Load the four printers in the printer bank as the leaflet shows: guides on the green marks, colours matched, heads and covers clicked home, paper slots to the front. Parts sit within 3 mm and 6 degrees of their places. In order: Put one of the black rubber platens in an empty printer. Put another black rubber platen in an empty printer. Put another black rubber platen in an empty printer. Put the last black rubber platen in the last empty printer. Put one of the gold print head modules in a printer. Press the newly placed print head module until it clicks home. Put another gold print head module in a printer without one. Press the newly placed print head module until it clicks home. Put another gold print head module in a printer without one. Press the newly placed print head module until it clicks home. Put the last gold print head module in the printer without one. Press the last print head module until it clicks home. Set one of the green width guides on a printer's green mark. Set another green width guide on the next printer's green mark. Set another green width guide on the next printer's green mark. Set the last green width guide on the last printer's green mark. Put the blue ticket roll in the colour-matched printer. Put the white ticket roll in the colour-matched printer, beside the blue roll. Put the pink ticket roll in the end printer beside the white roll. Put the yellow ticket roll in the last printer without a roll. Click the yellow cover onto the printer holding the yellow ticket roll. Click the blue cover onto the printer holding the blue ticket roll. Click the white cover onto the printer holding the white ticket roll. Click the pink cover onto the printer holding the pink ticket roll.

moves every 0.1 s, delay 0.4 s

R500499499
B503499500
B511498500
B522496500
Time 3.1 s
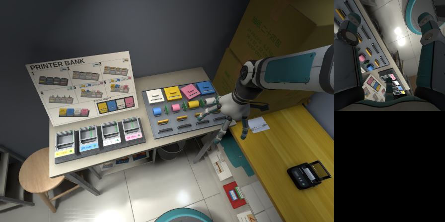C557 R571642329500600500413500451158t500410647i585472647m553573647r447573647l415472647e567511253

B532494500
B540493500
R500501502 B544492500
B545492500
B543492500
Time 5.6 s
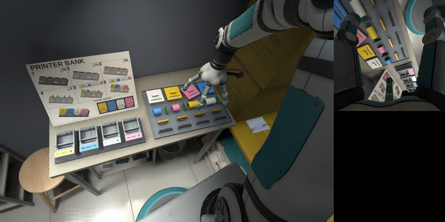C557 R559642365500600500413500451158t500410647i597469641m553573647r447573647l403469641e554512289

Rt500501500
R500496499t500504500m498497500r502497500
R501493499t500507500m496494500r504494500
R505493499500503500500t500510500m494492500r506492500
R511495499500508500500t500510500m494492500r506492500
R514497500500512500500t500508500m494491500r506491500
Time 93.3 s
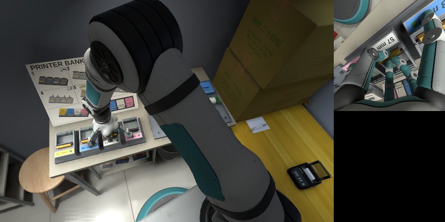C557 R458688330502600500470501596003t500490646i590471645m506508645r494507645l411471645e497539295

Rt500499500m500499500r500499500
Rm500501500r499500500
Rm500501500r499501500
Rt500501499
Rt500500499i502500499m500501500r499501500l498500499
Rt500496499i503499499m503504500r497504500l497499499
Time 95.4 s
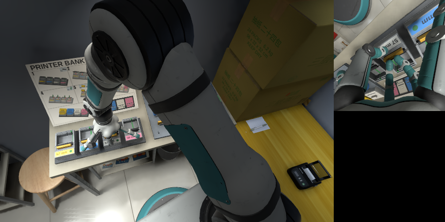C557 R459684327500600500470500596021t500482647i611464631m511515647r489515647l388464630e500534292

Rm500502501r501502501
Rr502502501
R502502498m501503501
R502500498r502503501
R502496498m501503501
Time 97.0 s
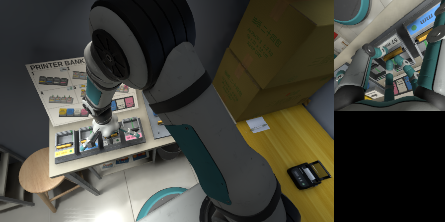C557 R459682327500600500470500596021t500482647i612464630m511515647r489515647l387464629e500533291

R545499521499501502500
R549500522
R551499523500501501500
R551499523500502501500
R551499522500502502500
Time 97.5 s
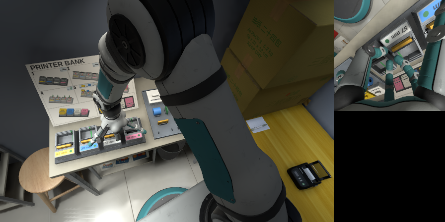C557 R468680332499600500471499596021t500482647i612464630m511515647r489515647l387464629e506530294

R551501522
R550502523500501501500
R546505521500501501500
R539509517500501501500
R528512512
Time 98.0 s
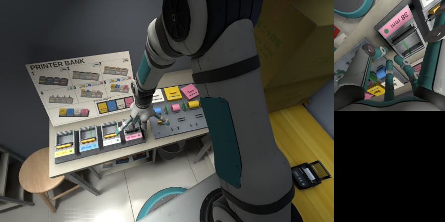C557 R494680345495600499473500596021t500482647i612464630m511515647r489515647l387464629e521528302

R516512507
R507509502
R502504500
hold
R500499499
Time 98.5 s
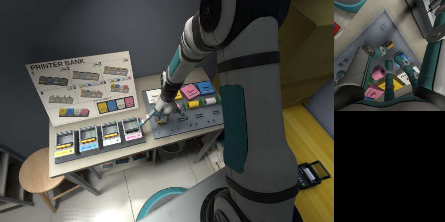C557 R516684357493600498474500597021t500482647i612464630m511515647r489515647l387464629e534532311

hold
hold
hold
R500499499
hold
hold
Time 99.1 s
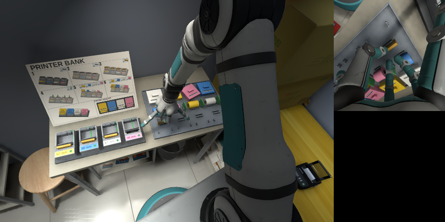C557 R518686357493600499475500597021t500482647i612464630m511515647r489515647l387464629e534533313

hold
R501506499500499500500
R502512499500498501500
R501515499
R501515499500499500500
R501511499
R501507499
hold
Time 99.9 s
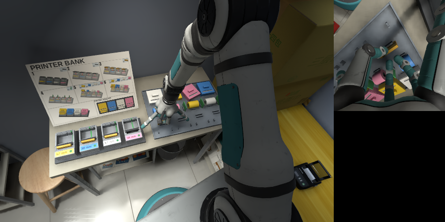C557 R517689357493600498473500596021t500482647i612464630m511515647r489515647l387464629e534535314

hold
Rt500502500i501500499m498498500r502498500
R500500499t500505500m496495500r504495500
Rt500505500
Rt500506500m496495499r504494499
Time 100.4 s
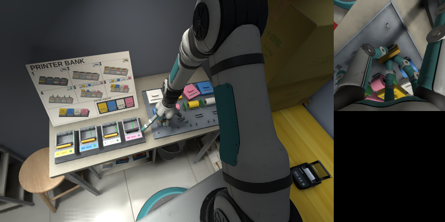C557 R518694357493600498472500596021t500482647i612464630m511515647r489515647l387464629e533539317

Rt500506500m496495499r504494499
Rm496495499r504495499
R501500499t500507496i501499499m496495497r504494496l501500501
Rt500519486i499500501m490486488r511485487l505501504
Rt500529476i496501503m484478479r516478479l506502505
Rt500531474i493502506m483477478r518476477l506502505
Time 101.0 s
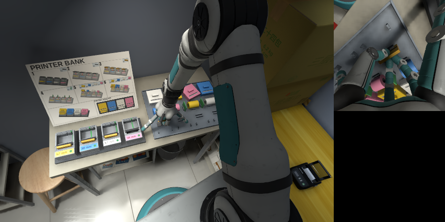C557 R517695357493600498472500596008t500488648i611464631m507510647r493510648l387464629e533539317

Ri494502505l506502505
Ri494502505l506502505
Ri494502504r517476478l506502504
Rt500529476l506502504
Ri497501502l507502504
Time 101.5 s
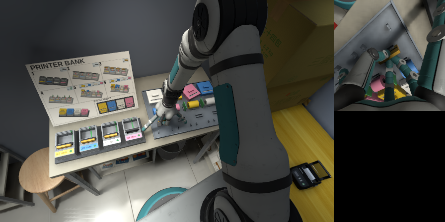C557 R518695357493600498472500596003t500491646i607465634m506508646r494508646l393465634e533540317

Ri495502503l507502504
Ri495502503l507502504
R501498500l506502503
R501493499i496501502l505502502
R500486499
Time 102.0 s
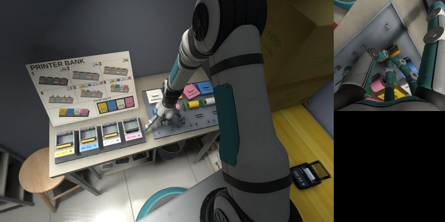C557 R518695357493600498472500596003t500491646i600467640m506508646r495508646l401468640e533540317

R497477497i497501502
R492471495
R480471490499499500500
R467476484
R459483480
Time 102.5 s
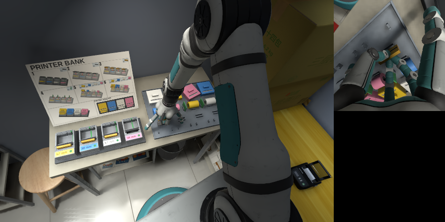C557 R518692357493600498472500596003t500491646i593470643m506508646r495508646l411471645e533537316

R456489478i501500499
R456494478499499500500
R458498479
R464502482i498500500
R471505485
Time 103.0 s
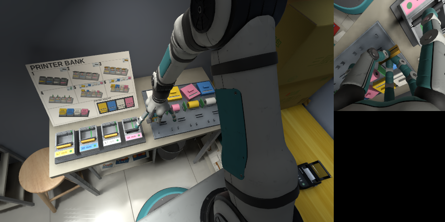C557 R504679350493600498472500596003t500491646i592470645m506508646r495508646l411471645e528528305

R482508490i497501501
R492509495
R498505498
hold
hold
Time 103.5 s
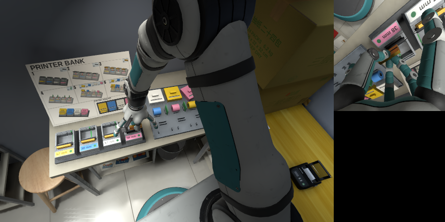C557 R483679339494600497471501596003t500491646i590470644m506508646r495508646l411471645e516528299

hold
hold
hold
R502499500
hold
hold
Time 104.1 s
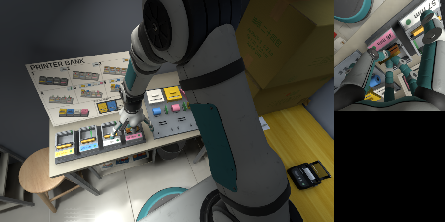C557 R481682338494600497471501596003t500491646i589471645m506508646r495508646l411471645e514530300

hold
R501502499501499500500
R501505499502499500500
R501506499
R501506499
R502505500
R502505500
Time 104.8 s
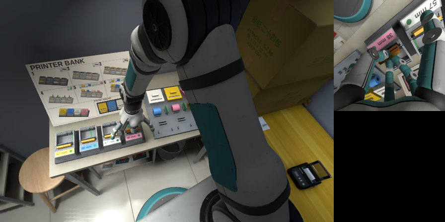C557 R481683338494600497470501595003t500491646i589471645m506508646r495508646l411471645e514530300

R501505500r517475477
R501506499
R502508499
R502509499
R502510499
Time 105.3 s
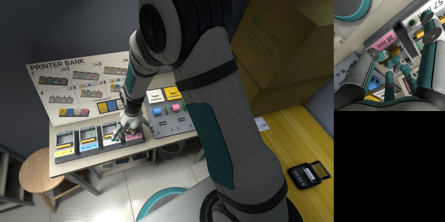C557 R481686338494600498470500595003t500491646i589471645m506508646r495508646l411471645e512532301

R502510498t500530476r517477479
R502511498500500500500
R502512498
hold
R502511498
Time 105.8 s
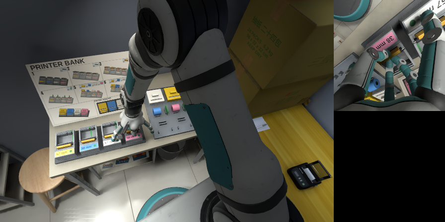C557 R481688338493600499470499595003t500490646i589471645m506507646r495507646l411471645e511534302

R502508499
R502504499
R501501499
R501499500
R501498500
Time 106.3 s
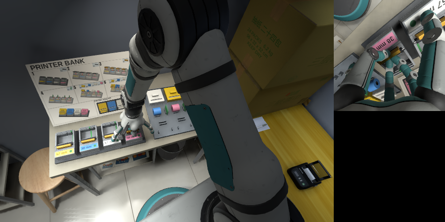C557 R481688338493600500470498595003t500490646i589471645m506507645r495507645l411471645e511534302

hold
hold
Rt500518488m490487489r510486489
Rt500502499m499499499r501498499
Rt500499500m500501500r500501500
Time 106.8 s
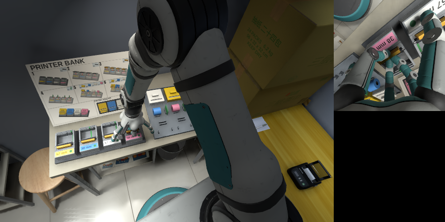C557 R481688338493600499470499595003t500490646i589471645m506508646r495508646l411471645e512534302

hold
R502500499t500500499m500500499r500500499
Rt500500499m500500499r499500499
Rt500497499i502499499m502503500r497503500l498499499
Rt500494499i511496494m502504500r496505500l489496494
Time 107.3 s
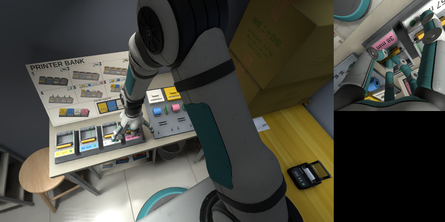C557 R481687338493600499470499595007t500488647i589471645m507509646r494509647l411471645e512533302

Rt500495500i513496492r496505501l487496492
Rt500495501i516495490m502503500r496504501l484495490
R501497500i514496490r497503501
R501492500i510497492l492497495
R501489498500500499500t500500501i506498495l494498495
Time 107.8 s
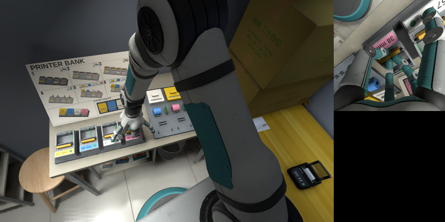C557 R481688338493600499470499595014t500484645i595469642m509512646r492512646l405469642e512533302

R502490494500500495500r501500500
R503494492501500494500t500501500r501499500l497499497
R503497491501500496500
R503500492t500501500
R502503496
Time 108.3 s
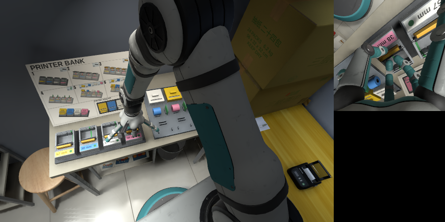C557 R481685338494600499470499595022t500481647i611464630m511514646r488515647l390465632e512532301

R502504499
R501504500
R501504500m500501501
R501505499r500502501
hold
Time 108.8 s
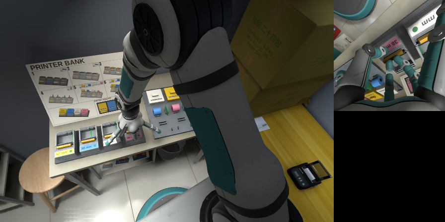C557 R482684334500600500470500595019t500482647i613463629m511514646r490514646l388464629e511530298

R502503499r500503502
R502502499m500503502
R502500499r500504502
R502496498r500504502
R501493499
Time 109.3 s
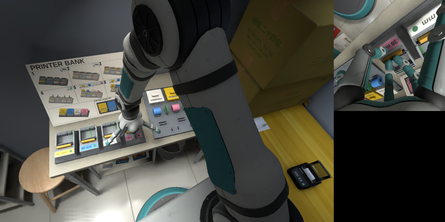C557 R482685335500600501470500595018t500482647i613463629m510513645r489513645l387464629e510531299

R501492499r500501500
Rm500499499r500499499
R501497500r500498499
hold
hold
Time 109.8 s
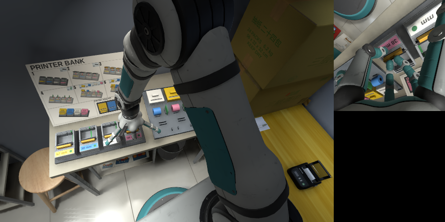C557 R482683334500600500470500595021t500482647i613463629m510516647r490516648l387464629e511530298

R503493500
R506487502t500499500m501501500r499501500
R518488508500502500500t500498500m502502500r498502500
R531493514500503500500
R542496520500504500500r499501500
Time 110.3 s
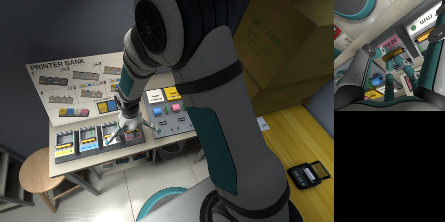C557 R482682334500600500470500595020t500482647i613463629m510515646r489515647l387464629e512529297

R547498523500505500500
R550499524500505500500
R551499524500505500500
R551499524500506500500
R550500524501506499500
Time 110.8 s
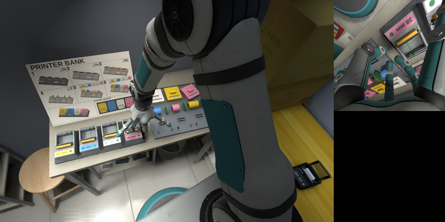C557 R494678341500600500474500596024t500480647i613463629m512516646r488516647l387464629e520526299

R550500525501506499500
R550499524500506499500
R551499524500507499500
R550499524501507500500
R550500524500506500500
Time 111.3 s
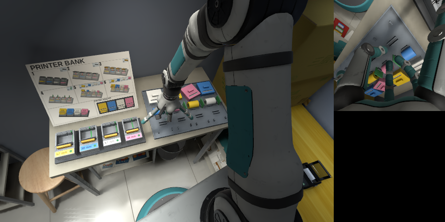C557 R522678356499600500485500599024t500480647i613463629m512516646r488516647l387464629e535527306

R550499524500506499500
R550499524500506499500
R549499524501506499500
R549500524501506499500
R550499524500506500500
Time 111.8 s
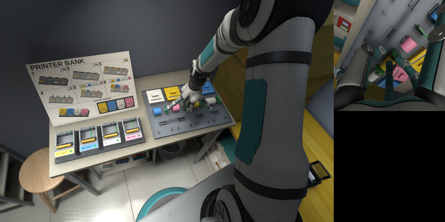C557 R549678371499600499497501600024t500480647i613463629m512516646r488516647l387464629e549531313

R550499524500506500500
R548499523501505499500
R542499520501504499500
R535499517500503499500
R525499512500502500500
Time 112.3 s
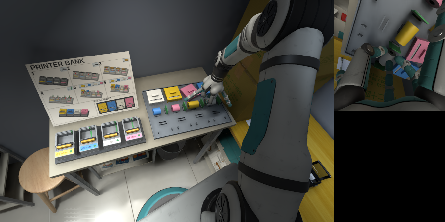C557 R576678386499600499508501600024t500480647i613463629m512516646r488516647l387464629e563538318

R517499507501502500500
R508499503
hold
hold
hold
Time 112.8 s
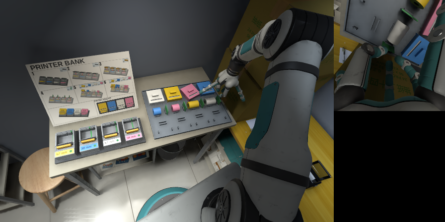C557 R594678396499600499515501599024t500480647i613463629m512516646r488516647l387464629e573548322

hold
hold
R498498498
hold
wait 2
R500506499
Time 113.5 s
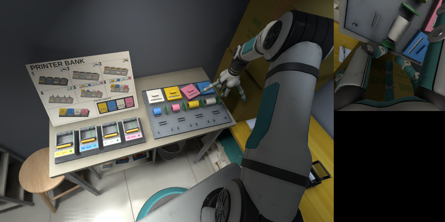C557 R596678397499600500515500599024t500480647i613463629m512516646r488516647l387464629e574549322

R500513499
R500520499500501499500
R500523500
R499523499
R499519499
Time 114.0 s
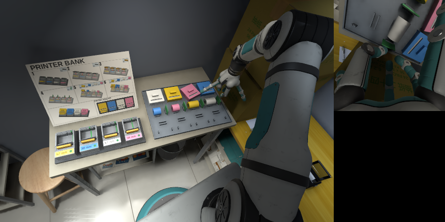C557 R595679397500600500515500599024t500480647i613463629m512516646r488516647l387464629e574550322

R500513499
R500508498t500503500m499499500r501499500
R500503499t500506500m497496500r503496500
R499501499
Rt500506500m497496500r503496500
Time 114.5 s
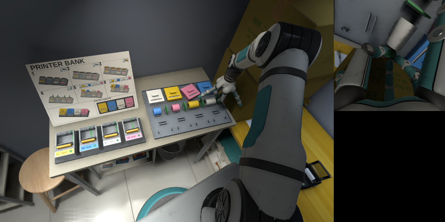C557 R595691397500600500516500599024t500480647i613463629m512516646r488516647l387464629e575558326

Rt500506500m497496500r503496500
Rt500506500m497496500r501499500
R500499498t500506499m496496499
Rt500506499m496495499
Rm496496499
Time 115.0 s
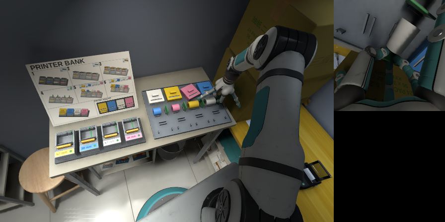C557 R595693397500600500516500599016t500486647i613463629m510513647r490513647l387464629e575560326

Rm496496500
Rm496495502
Rt500503498m497497500r503497498
Rt500504497i497501502m498498496r504496497l504501504
Rt500505498i496501504m497498495r504495498l505502505
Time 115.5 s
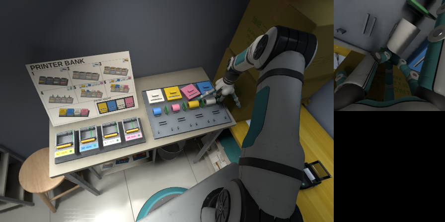C557 R595693397500600500516500599005t500494647i613463629m506508647r490513648l387464629e575559326

Rt500505498i495501504l506502505
Ri494502505l503501503
Rl502500501
Ri496502503l503501502
Ri497501502
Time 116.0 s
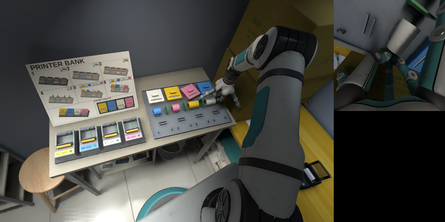C557 R595693397500600500516500599003t500495646i611464631m506506648r491512647l389464631e575559326

Ri497501502l504501503
hold
Rr504496497
hold
R500494499
R500486499
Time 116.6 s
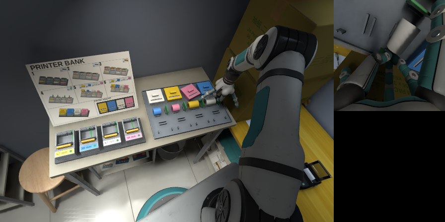C557 R595693397500600500516500599003t500496647i603467637m506507648r490512648l396466637e575559326

R497475498
R492467496
R477468491
R461475486
R450484483
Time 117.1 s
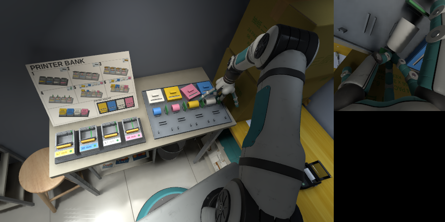C557 R596691397500600500516500599003t500496647i602467638m506507648r491512648l398467638e575558326

R447491482
R447496481
R447497480
R447498480
R447499481
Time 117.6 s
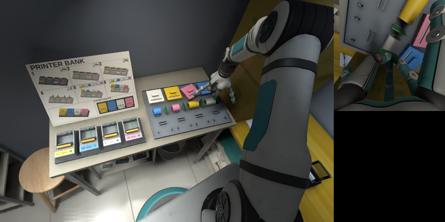C557 R581677391501600501516499599003t500496647i602467638m506507648r491512647l398467638e566543320

R447499482
R447499481
R447499481
R447499481
R447499481
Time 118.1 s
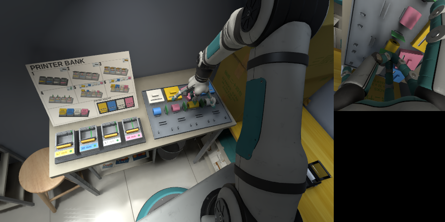C557 R552676380501600500516500599003t500496647i602467638m506507648r491512647l398467638e552535316

R447499481
R447500481
R447499482
R448499482
R448499481
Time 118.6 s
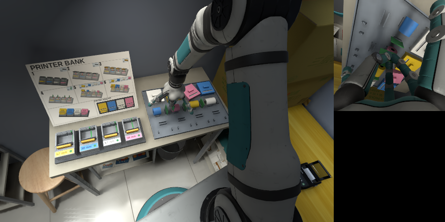C557 R523676370501600500516499599003t500496647i602467638m506507648r491512647l398467638e537531311

R448500481
R448499482500499501500
R448499482
R448499482
R448499481
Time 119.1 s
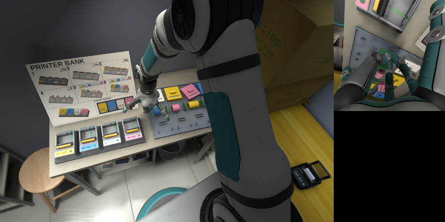C557 R495677359501600500516499599003t500496647i602467638m506507648r491512647l398467638e521531305

R448499481
R448499482
R449499482
R448498482
R448499481
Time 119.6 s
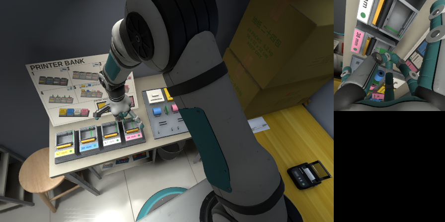C557 R466677348501600500515499599003t500496647i602467638m506507648r491512647l398467638e507534299

R449499482
R449500482
R454502484
R461504486
R473506490
